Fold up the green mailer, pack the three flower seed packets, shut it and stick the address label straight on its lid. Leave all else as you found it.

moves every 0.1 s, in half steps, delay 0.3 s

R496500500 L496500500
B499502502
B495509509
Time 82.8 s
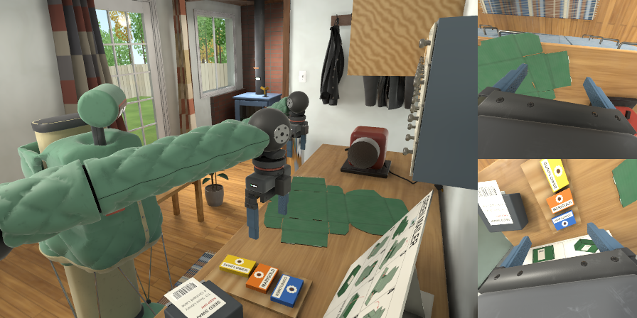C520 R515595402500600500560500580110e403557344 L558610569500600500560500580110e493610663

B490518518
L499502508 B485526527
B481533535
R498500504 B477540541
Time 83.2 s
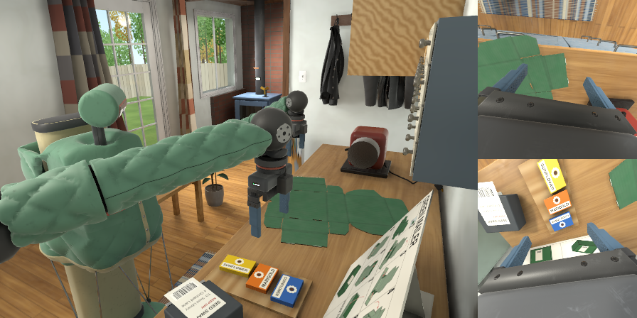C520 R517595406500600501559500581110e405557346 L557610574500600500559500581110e492611666

B474545546
B471548550
B469550553
B470550552
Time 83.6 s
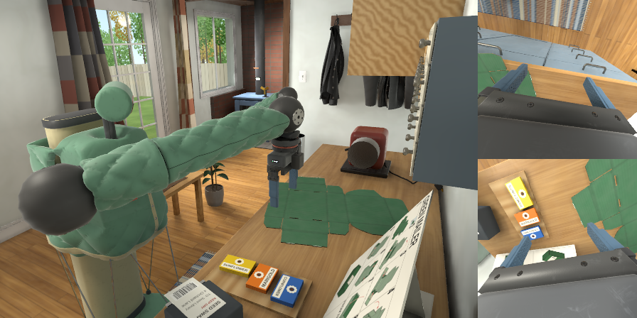C520 R529594441500600500550500587110e423556366 L551610612500600500550500587110e478611693

B471548551
B474544546
B476539543
B482532534
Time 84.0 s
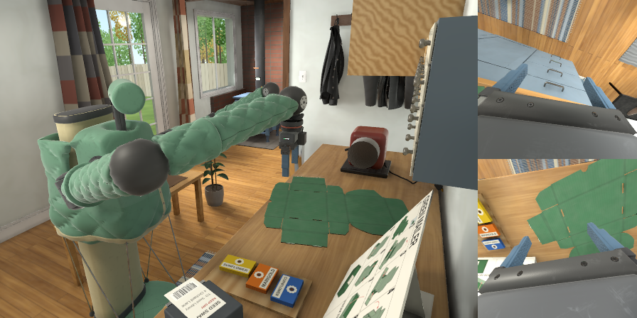C520 R539594490500600500536501593110e446557399 L536611662500600499537501593110e452611731

B487524525
B492515516
B496507508
hold
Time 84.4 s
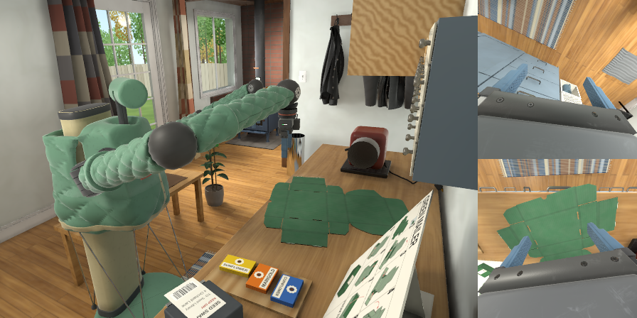C520 R541594526500600500526500597110e460559427 L519609697500600500526500597110e431609757

hold
hold
hold
hold
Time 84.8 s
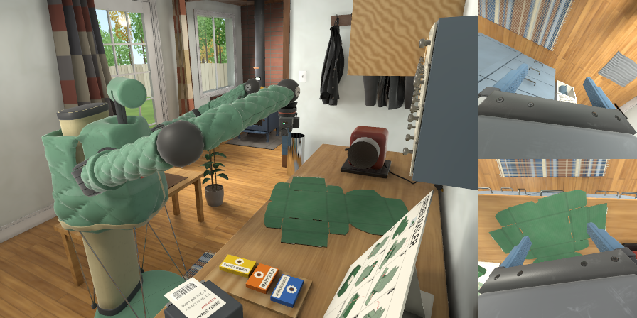C520 R542594533500600500524500597110e464559436 L516610703500600500524500597110e425609764

R497510486500500500497 L516510496493502487500 B500500500
R493518467502500500490 L537516489487504473500
R487526449 L559518488480506454500e443542509
R484530436504500498491 L576512487478508440500e431548509
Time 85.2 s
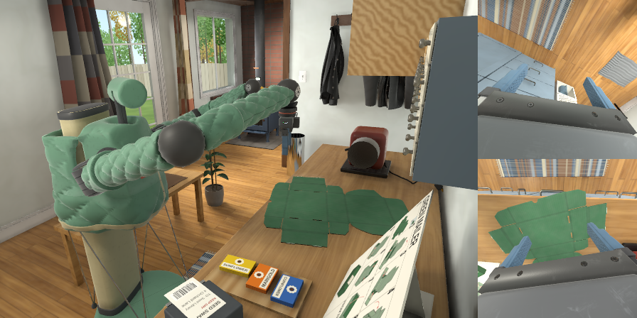C520 R542594533500600500524500597110e465558436 L517610703501600499524501597110e424609764

R483534430 L581504490479510430500
R481532430504500500493 L579494491483512426500
R480534432504498500500 L575480493487514424500
R482534432504498500493e454514453 L569468492493514425500e428550501
